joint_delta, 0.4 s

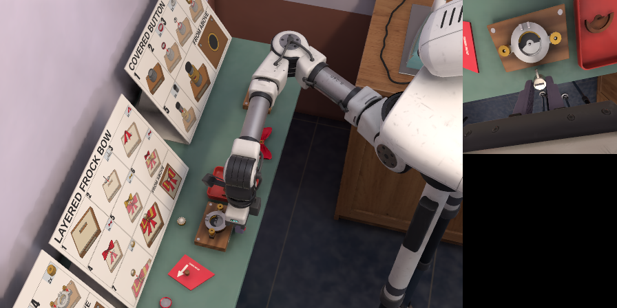R joints 17 93 -90 129 -88 88 -88, 493 277 53, 0 0 -100, 34 -94 0, 22. Torso joints 633. Base. Camera -22 979 1550, 36 -46 -81, -81 -59 -2

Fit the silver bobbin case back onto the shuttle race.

R486513521398526517414478 B500500500
